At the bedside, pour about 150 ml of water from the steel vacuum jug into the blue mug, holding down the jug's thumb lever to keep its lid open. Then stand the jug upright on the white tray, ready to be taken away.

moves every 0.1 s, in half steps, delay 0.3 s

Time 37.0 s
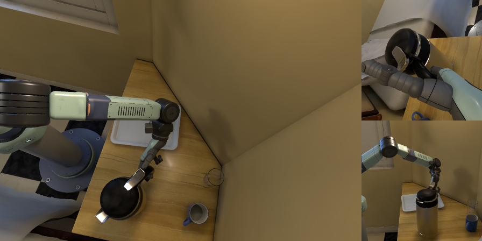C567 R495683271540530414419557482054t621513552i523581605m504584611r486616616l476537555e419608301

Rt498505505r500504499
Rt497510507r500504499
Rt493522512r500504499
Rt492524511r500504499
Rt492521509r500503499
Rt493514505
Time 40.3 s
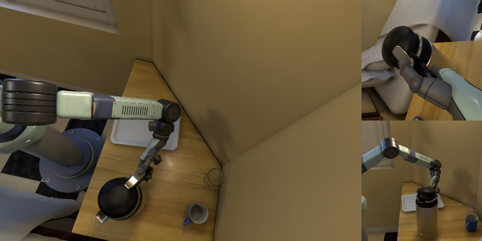C567 R495684271538527411414547478004t594564572i523581605m504584611r485627613l476537555e422612304

R492526494489500504500
Rt480516501
hold
Rr500501499
Rr500503498
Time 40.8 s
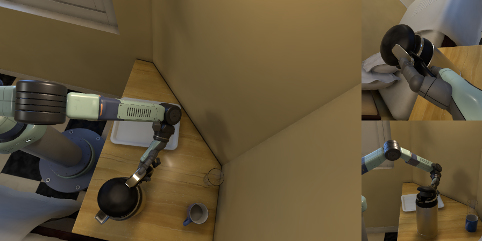C567 R494687270535523409410537475003t596565570i523581605m504584611r485627613l476537555e425616306

Rt480515502
Ri499495503m500495503r500504497
Rt480515503i501495503m499495503r500505496
Ri501493501m499495503
Ri501491497m500490496r501506496
Ri500491497m501490496r502504498
Ri500491496m501490496r502502499
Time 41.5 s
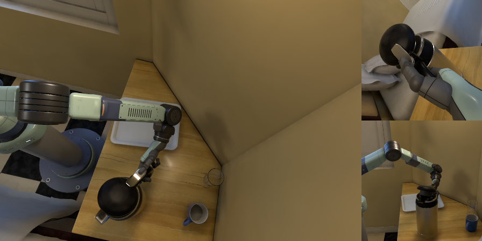C567 R494687270535523409410536475000t595565571i524576608m504580614r485628612l476537555e425616306

Ri500491496m501491495r502502500
Ri500492495m500491495
R497512495i500492495m500491495
R497512495498498493500i499492495m500492494r501504497
hold
